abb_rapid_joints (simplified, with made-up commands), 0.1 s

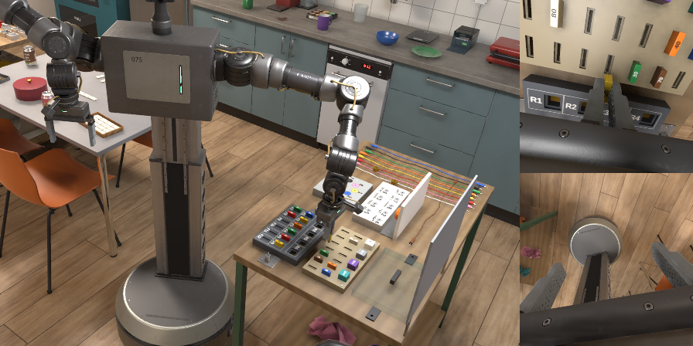R joints 138 26 -125 137 -52 22 -166, 379 -199 355, 0 0 -100, 0 -100 0, 110. L joints 69 83 -103 96 -56 -7 -18, 334 602 55, 1 1 -100, 86 -50 0, 8. Torso joints 896. Base. Camera 1693 430 1169, -83 -4 -55, -9 99 6
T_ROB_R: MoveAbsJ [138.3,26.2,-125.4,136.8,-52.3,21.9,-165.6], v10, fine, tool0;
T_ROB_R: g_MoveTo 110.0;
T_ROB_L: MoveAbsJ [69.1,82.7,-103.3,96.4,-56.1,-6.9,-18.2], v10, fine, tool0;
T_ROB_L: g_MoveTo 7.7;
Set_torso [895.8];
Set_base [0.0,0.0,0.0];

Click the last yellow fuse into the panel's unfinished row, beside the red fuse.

T_ROB_R: MoveAbsJ [138.2,26.2,-125.4,136.7,-52.3,22.0,-165.7], v10, fine, tool0;
T_ROB_L: MoveAbsJ [67.9,86.4,-102.9,111.8,-56.7,-16.8,-8.9], v800, fine, tool0;
T_ROB_L: g_MoveTo 0.0;
Set_base [0.1,0.0,0.0];
